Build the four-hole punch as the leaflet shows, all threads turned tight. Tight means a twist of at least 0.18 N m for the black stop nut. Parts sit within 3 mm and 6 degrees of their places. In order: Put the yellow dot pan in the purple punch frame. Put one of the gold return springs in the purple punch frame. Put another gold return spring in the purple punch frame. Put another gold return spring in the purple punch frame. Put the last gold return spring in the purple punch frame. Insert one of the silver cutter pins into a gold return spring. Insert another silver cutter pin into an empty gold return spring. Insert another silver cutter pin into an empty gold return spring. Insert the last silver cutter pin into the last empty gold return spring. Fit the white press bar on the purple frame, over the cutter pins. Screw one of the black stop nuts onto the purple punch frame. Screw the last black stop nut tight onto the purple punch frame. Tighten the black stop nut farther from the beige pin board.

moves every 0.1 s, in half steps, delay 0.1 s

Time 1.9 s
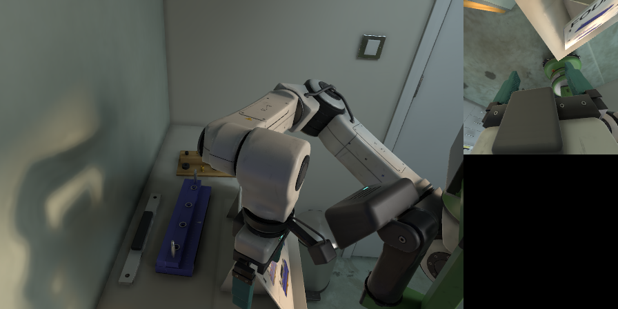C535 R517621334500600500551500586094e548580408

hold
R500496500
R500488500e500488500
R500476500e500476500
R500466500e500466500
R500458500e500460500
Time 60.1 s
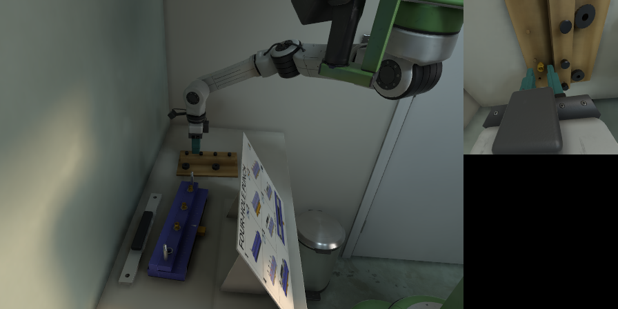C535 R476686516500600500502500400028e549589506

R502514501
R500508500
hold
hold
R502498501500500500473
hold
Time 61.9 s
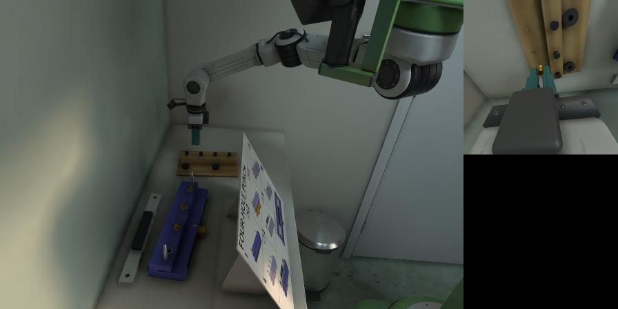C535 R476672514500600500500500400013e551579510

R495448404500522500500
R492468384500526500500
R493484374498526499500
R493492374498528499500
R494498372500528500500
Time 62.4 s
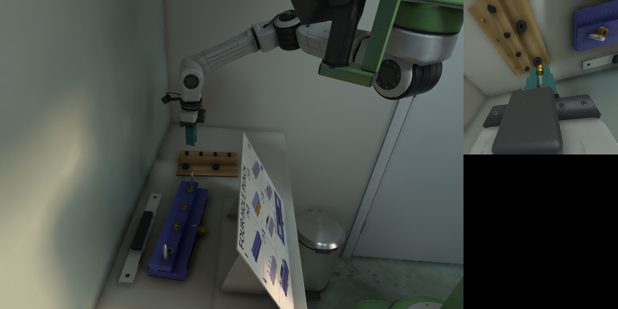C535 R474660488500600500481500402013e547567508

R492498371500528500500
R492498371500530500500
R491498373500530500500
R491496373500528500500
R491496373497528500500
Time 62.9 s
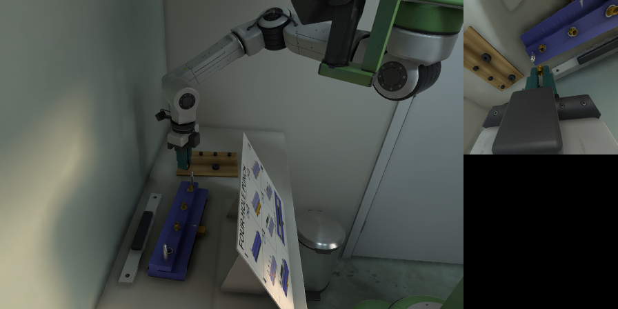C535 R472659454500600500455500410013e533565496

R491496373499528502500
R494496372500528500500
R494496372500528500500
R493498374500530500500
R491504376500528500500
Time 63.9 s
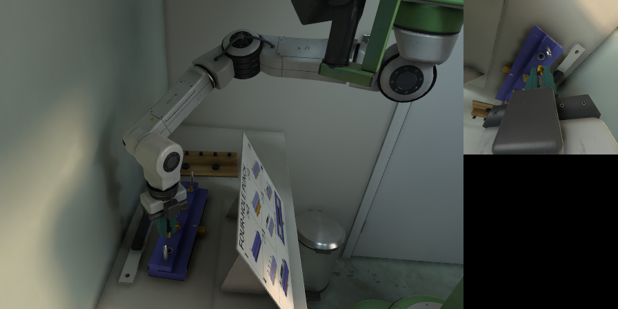C535 R468666395500600500421500439013e510572456

R502530501
R502510501
hold
hold
R500508500
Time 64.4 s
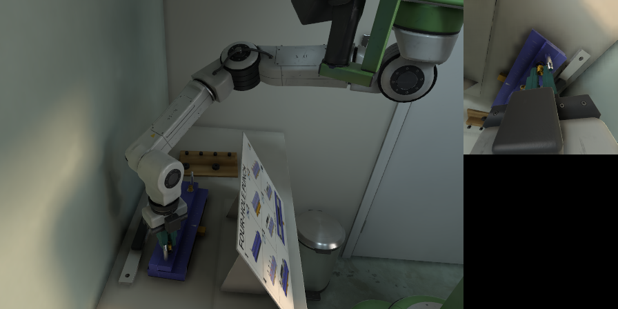C535 R468674394500600500421500439013e510577454

R500514500
R500516500
R500512500
R500508500
hold
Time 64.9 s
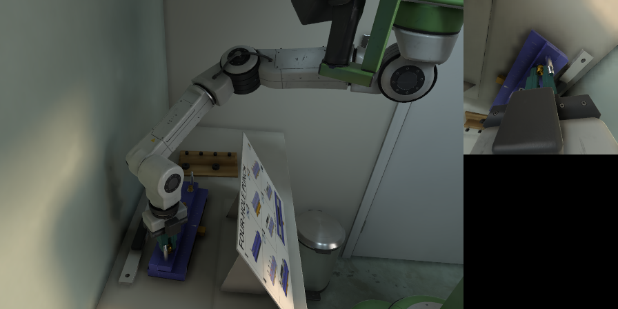C535 R468678394500600500421500439013e510579453

hold
R502500501500500500510
hold
R500500500
hold
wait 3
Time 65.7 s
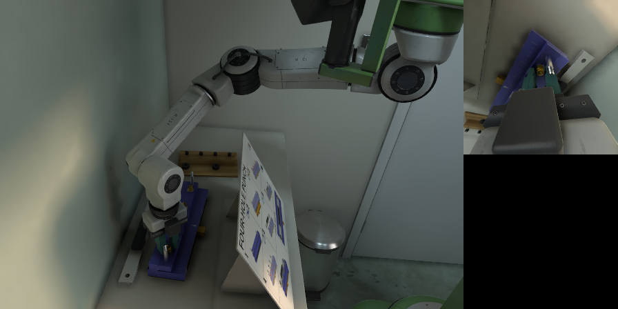C535 R468678394500600500421500439023e511580453

hold
R500470500
R502438501
R499414504500502500500
R502412511
R501420538500506500500
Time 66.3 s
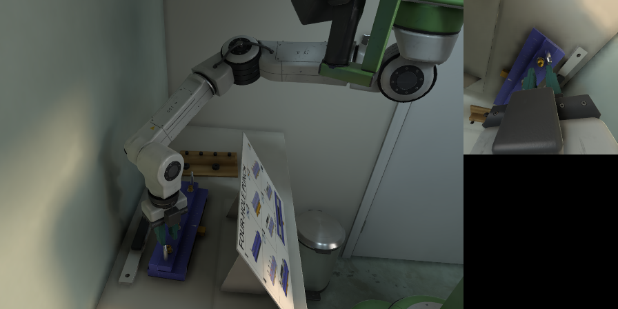C535 R468667395500600500420500440023e510572456

R501438568500512500506
R499470597500516497500
R502498614500518497500
R500512623500520500500
R500514623500520500500
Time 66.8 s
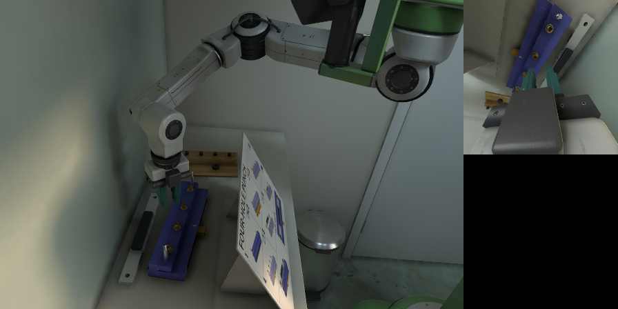C535 R468655414500600500414500449029e517563472

R500516623500520500500
R501518624500520500500
R501516621500520500500
R501514621500520500500
R501514621500520500500
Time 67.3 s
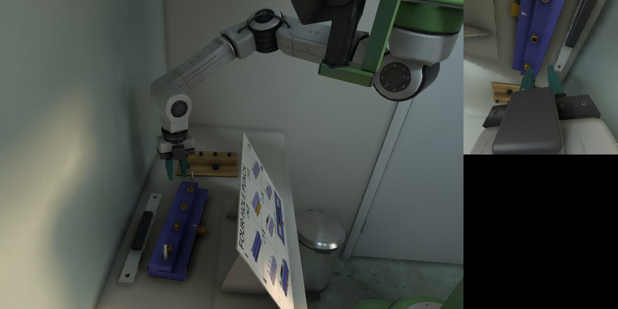C535 R468659447500600499406500465029e529564491

R500516623503520500500
R500516623503520500500
R501514621500520500500
R500514623500520500500
R501518618500520500500
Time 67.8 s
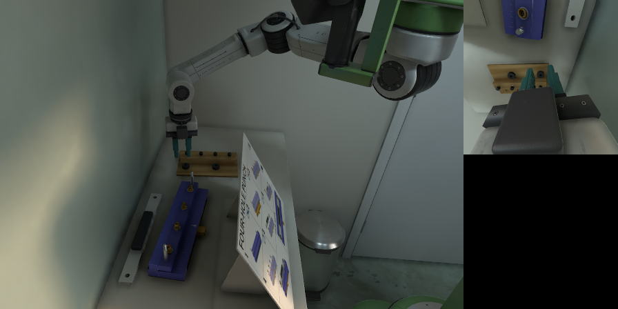C535 R469663480500600500401500483029e539568502

R500532606502518501500
R500546586502514501500
R499552552500508500500
R499546522
R499528504
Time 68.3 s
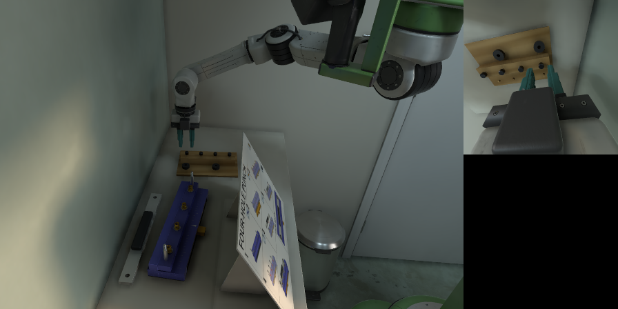C535 R469674505501600499400501498029e543581503

R500510500502500501500
hold
R501498498
hold
R500500500
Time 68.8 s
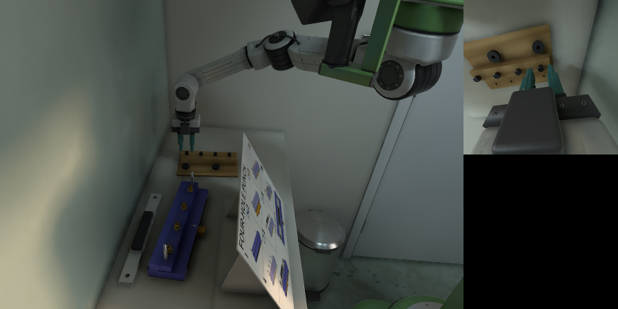C535 R469676505500600500400500498029e543581503

R500510500
R500520500
R500524500
R501520498
R501510498
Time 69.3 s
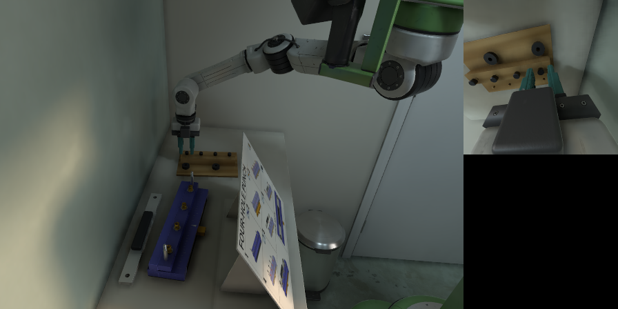C535 R469681505500600500400500498029e542585502

R500502500
hold
R500500500500500500472
hold
hold
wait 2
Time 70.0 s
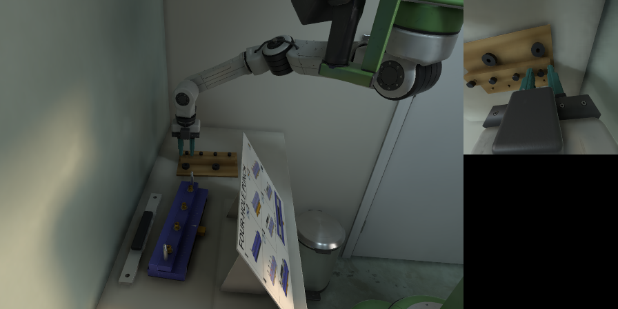C535 R469681505500600500400500498025e542585502

hold
hold
hold
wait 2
R500470500
R501442498
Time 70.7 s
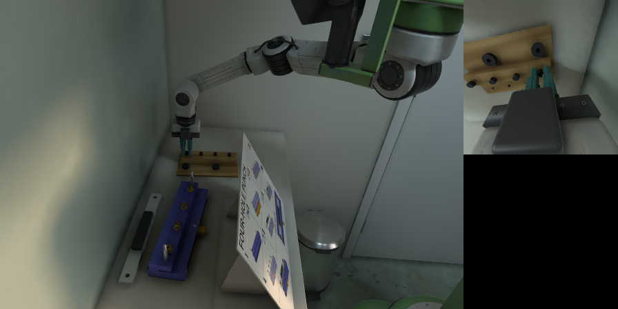C535 R469680505500600500400500498013e542583502

R503420490
R505420474
R509428442
R515442411500502500500
R517452395
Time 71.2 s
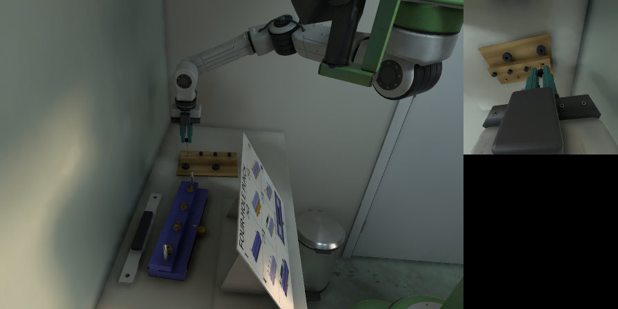C535 R470662496500600500400500498013e545571506

R518456390498502499500
R519460389
R518462390
R518476393500502500500
R517498398
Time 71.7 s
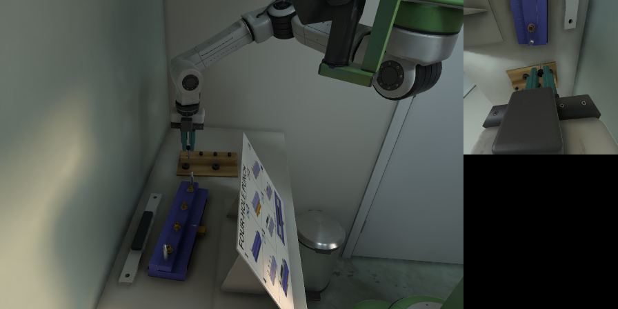C535 R475651465500600500400500500013e540556501

R512530424
R508556453
R504562478
R502548491
R501526498
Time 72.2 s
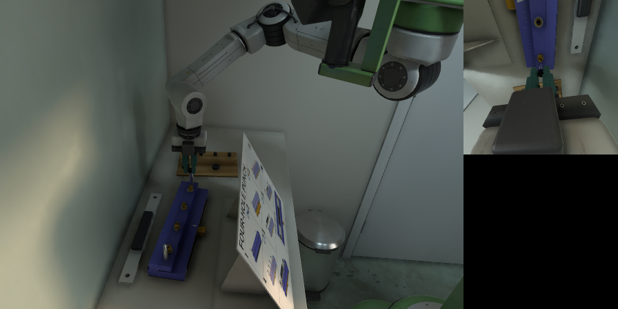C535 R477662453500600500400500500013e534561497

hold
hold
hold
hold
R500512500
R500524500
